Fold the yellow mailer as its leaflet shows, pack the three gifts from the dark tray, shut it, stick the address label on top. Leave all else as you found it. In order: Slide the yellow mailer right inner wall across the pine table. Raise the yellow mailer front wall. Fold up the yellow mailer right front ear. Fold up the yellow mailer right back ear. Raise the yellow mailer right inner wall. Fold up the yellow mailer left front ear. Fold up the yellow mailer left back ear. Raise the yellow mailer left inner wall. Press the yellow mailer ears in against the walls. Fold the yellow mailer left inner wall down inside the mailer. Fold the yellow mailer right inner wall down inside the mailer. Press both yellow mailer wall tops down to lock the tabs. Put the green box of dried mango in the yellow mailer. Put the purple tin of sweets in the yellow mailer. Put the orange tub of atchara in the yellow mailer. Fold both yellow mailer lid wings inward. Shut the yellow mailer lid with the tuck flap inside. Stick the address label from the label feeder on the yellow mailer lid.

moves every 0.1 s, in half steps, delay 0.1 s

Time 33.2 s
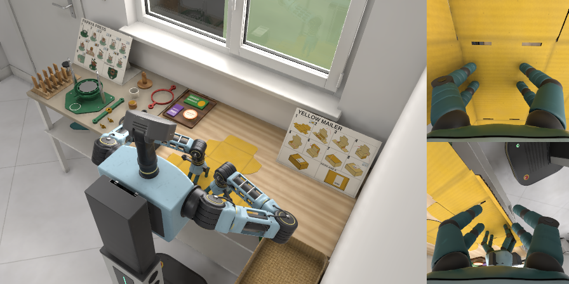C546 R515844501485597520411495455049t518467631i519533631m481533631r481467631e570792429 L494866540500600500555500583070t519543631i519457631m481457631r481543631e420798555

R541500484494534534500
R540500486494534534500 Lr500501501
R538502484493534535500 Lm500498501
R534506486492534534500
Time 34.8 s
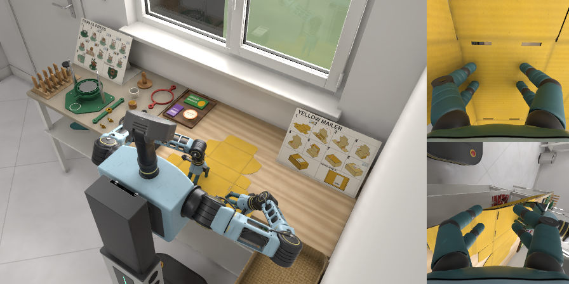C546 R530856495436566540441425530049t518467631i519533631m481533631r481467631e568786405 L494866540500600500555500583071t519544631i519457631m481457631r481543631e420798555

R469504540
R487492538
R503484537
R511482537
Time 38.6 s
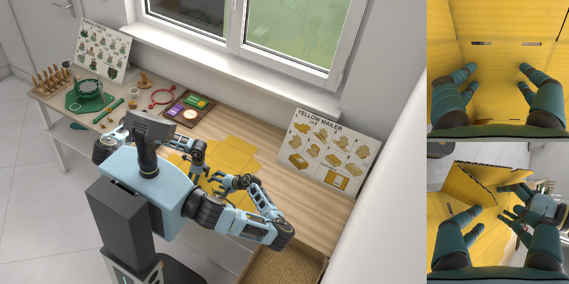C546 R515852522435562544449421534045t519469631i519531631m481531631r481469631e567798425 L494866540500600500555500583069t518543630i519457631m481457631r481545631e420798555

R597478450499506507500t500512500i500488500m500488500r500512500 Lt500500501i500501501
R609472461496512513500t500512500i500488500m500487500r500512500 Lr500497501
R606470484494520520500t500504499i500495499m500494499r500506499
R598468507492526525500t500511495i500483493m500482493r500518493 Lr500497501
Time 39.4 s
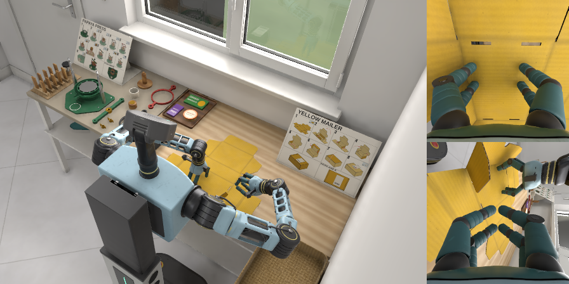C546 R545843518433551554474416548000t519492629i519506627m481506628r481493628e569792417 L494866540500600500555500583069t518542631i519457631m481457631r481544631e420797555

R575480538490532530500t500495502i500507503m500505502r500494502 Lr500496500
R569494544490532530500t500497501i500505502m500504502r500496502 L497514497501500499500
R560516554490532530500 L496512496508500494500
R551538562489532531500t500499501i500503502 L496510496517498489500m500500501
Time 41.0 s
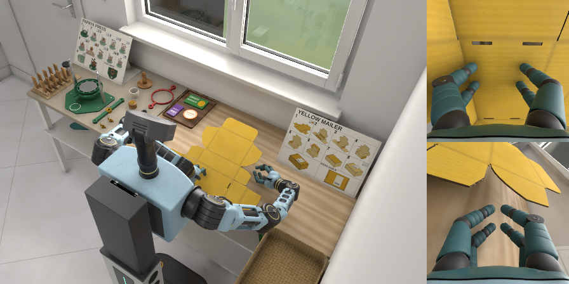C546 R565858548443531576539429559008t519488631i519512631m481512631r481488631e558807451 L492864537527588540549452573069t518543631i519459631m481458631r481542631e414800554

R431500547500482500500 Li500497501r500501500
R432500548500482500500 L501510504
R432500545499484499500 Lt501499500i500496501
R435500545499486499500 Lm500497500
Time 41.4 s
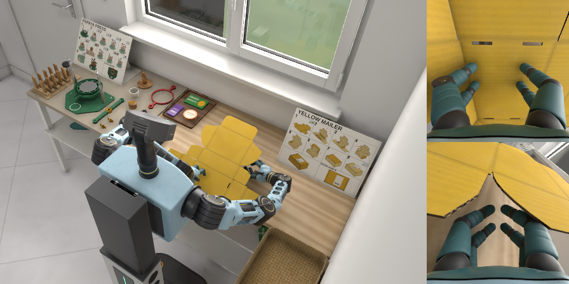C546 R554858556435531570533429562008t519488631i519512631m481512631r481488631e553807461 L492864537528586542548450572069t518544631i519459631m481458631r481542631e414801554

R452500531499490499500 L503512508493498504500r500502500
R475500517500494500500 L504514510483498511500i500495501
L507514513475500517500m500499500
L507516513470500518500
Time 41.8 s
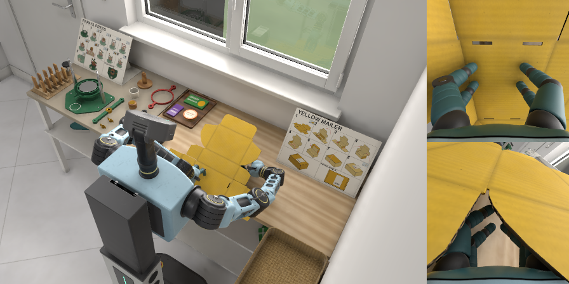C546 R546858561431531566529429564008t519488631i519512631m481512631r481488631e549806466 L492864537524590537549455575068t519543631i519459631m481456631r481543631e415800555

L507516513469500520500m500501500
L506518511469500520500t499500500i500494500e514490503
L506518511469500520500
R499496501500498497500 L504520510466500520500m500501500
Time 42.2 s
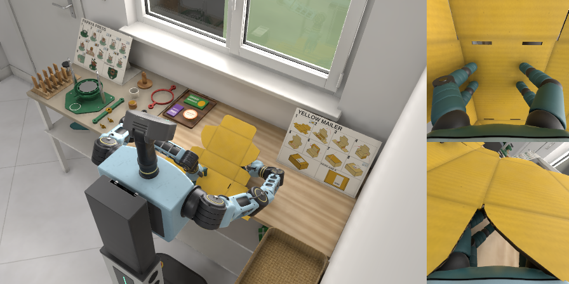C546 R546858561431530566529428563008t519488631i519512631m481512631r481488631e549806467 L493865538513597521554475581069t519543631i519458631m481456631r481542631e417798555

R494486497508492489500 L504520510468498521500r500503501
R490474490515484479500 L503520508469498520500t500500501
R487466484523478472500 L501518504477500514500t500501501m500501500
R484462479525476469500
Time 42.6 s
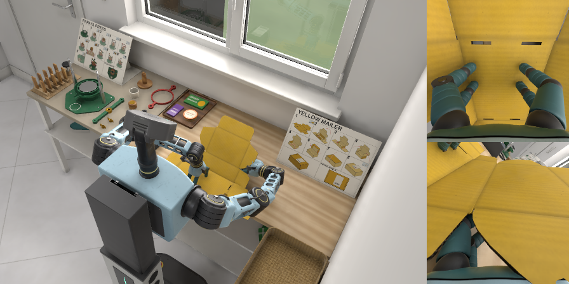C546 R545856560430531564521423561008t519488631i519512631m481512631r481488631e552806463 L494866539502600504555495583070t518542631i519456631m481456631r481541631e420797555

R482462479527474470500 L497514500m500502500r500505500
R479464476525470472500 Lm500503500
R476466473525468474500 Lr500505500
R473468470524466476500 Lt500502500m500503501r500504500
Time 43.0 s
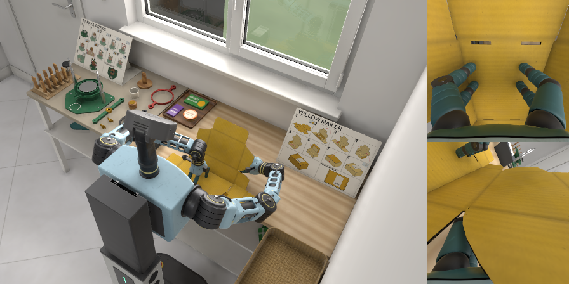C546 R543850556426534558498413550008t519488631i519512631m481512631r481488631e557804458 L494866539500600501555499583070t518542631i519456631m481456631r481544631e420797555

R469470466524468476500 Lr500499500
R466474463524468479500
R466478461527468479500 Li500497501r500497500
R467484462528468480500 Lt500502500
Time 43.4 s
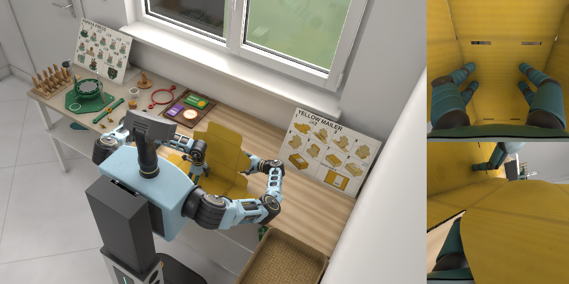C546 R538845551421537549478409535008t519488631i519512631m481512631r481488631e560803453 L494866539500600501555500583071t518542631i519455631m481457631r481545631e420797555

R469486463530468482500 Lr500497500
R469490463532470484500 Li500499500
R469494463534472483500 Lt500503500
R472496466534474486500 Lm500503500
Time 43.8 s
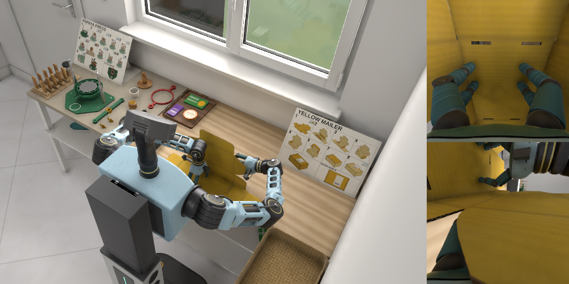C546 R533843545417538541464408513008t518488631i519512631m481512631r481488631e561803449 L494866539500600500556500583071t518542631i519455632m481457631r481544631e420797555

R480498475524480490500 Li500500499
R491500489511490497500 Li500500499
R504502504494504503500 L499514501500498500500i500501500r500498500
R517506517480516511500
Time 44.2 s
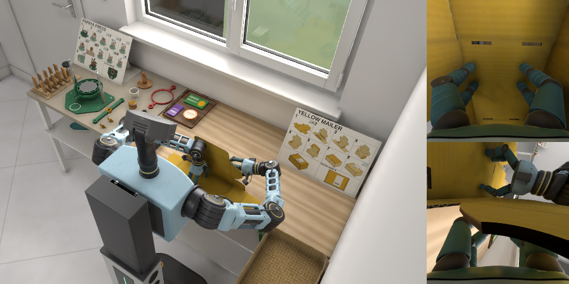C546 R530843541415537538459409497007t519488631i519512631m481512631r481488631e561804447 L494866539500600500556500583072t518543631i519455631m481456631r481543631e420797555

R527508527472524514500
R533510532469528517500 Lt501502500i500502500
R534510534469528517500 Lm500504501
R537510528469528517500
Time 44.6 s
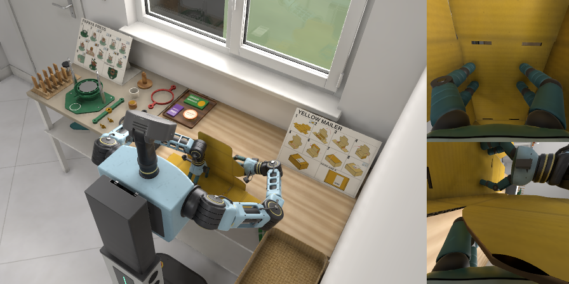C546 R534844545417537543467407515008t519488631i519513631m481512631r481488631e560803451 L494866539500600500556500583072t518543631i519455631m481456631r481543631e420797555

R551510517472530517500 Lt501502500i500503501
R569510501473530516500
R585510483479528513500
R592508467484526510500 Li500503500
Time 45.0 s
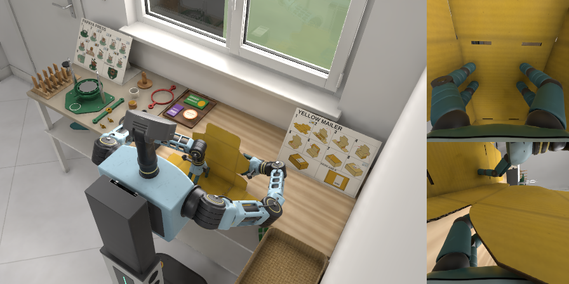C546 R543846547421536550480409535008t519488631i519513631m481512631r481488631e561803451 L494866539500600500556500583071t519543631i519456631m481456631r481543631e420797555

R593508457489522509500i500499500 Lm500505500
R595508453493522507500 Lr500499501
R595508453493520507500
R589508456494518506500 Lr500499501
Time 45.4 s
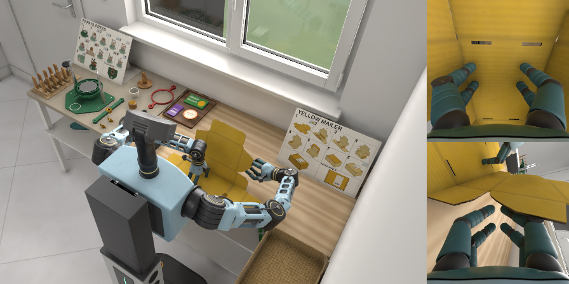C546 R559847541427536558490410543007t519488631i519512631m481512631r481488631e563802447 L494866539500600500556500583071t519544631i519456631m481456631r481543631e420797555

R562506469496512504500 Li500503501
R532502484 Lt500500501m500505501
R508500497499502501500 Li500504501
Lt499500501
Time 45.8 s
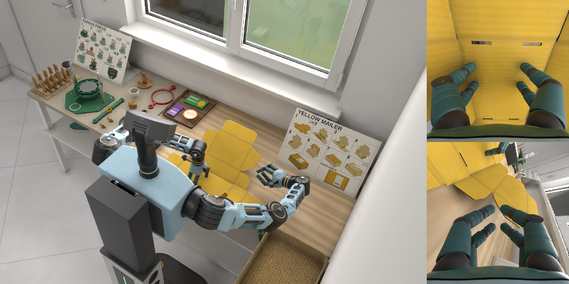C546 R569848536430535562495411545007t519488631i519512631m481512631r481488631e564801446 L494866539500600500555500583072t519544631i519456631m481457631r481543631e420797555

L497514500t499500500i500504500
hold
Lt499499500m500505500
R497502497499500499500t500494500i500506500m500506500r500494500 Li500504500
R493510484491496489500t500482500i500518500m500518500r500482500
R483522472483490477500t500480500i500521500m500520500r500479500 Lt500498500
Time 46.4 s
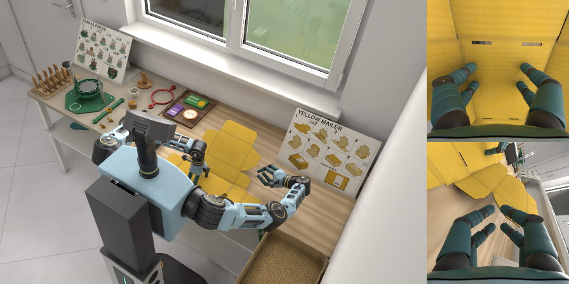C546 R569848536430536562495411546012t519485631i519514631m481514631r481486631e564801445 L494866539500600500555500583071t518544631i519457631m481457631r481543631e420797555

R460538472476484470500m500516500
R435550486474484469500 Lr500500499
R410548514479486473500 Lr500500499
R398536531484490479500 Lt500498499r500499500
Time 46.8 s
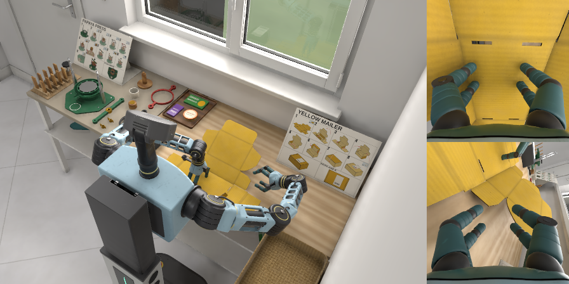C546 R564854532432552552480419554048t519468631i519532631m481531631r481468631e566799441 L494866539500600500555500583071t518544631i519457631m481457631r481543631e420797555

R414514530490494487500 Lr500500501
R439492516 Lt500497500
R465476499 Li500503500
R476468490 Lt500500501
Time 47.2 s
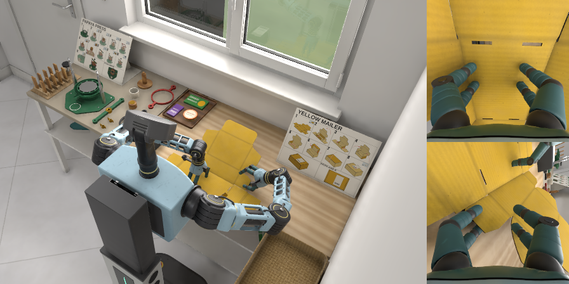C546 R549857536436562545470425559049t519467631i519533631m481532631r481467631e566798441 L494866539500600500555500583068t518542631i519457631m481457631r481543631e420797555

R477466486
R476466487r500501500 Lt500501500
R473466493 Lt500501500
R469468497r500502500 Li500502501m500504501
